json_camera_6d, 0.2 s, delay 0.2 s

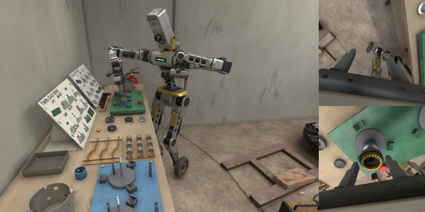R -260 -105 1315, 20 91 37, 11 -39 91, 66. L 126 -119 1198, -1 92 39, -90 -18 39, 77. Base. Camera 571, 1 -92 -40
{"right": {"position": [-0.260, -0.105, 1.315], "rotation": [-0.973, 0.145, 0.177, 0.108, -0.392, 0.914], "gripper": 0.066}, "left": {"position": [0.126, -0.119, 1.198], "rotation": [-0.428, 0.353, -0.832, -0.904, -0.176, 0.390], "gripper": 0.077}, "base": [0.000, 0.000, 0.000]}

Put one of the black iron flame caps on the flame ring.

{"right": {"position": [-0.266, -0.144, 1.324], "rotation": [-0.979, 0.147, 0.141, 0.073, -0.393, 0.917], "gripper": 0.066}, "left": {"position": [0.086, -0.104, 1.194], "rotation": [-0.405, 0.357, -0.842, -0.914, -0.167, 0.369], "gripper": 0.071}, "base": [0.000, 0.000, 0.000]}
